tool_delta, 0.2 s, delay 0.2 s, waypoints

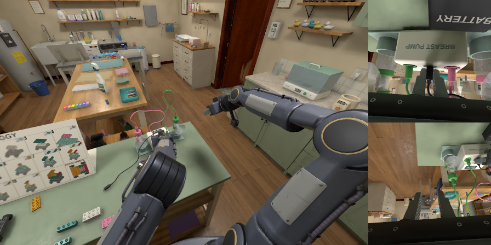R 125 414 592, -38 70 60, -84 0 -54, 30. L -137 597 599, -25 56 79, -95 0 -30, 12. Base. Camera 692, 0 64 77, 100 0 0

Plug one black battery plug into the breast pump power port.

R500500500500500499500 L500500500500501500518 B501499500
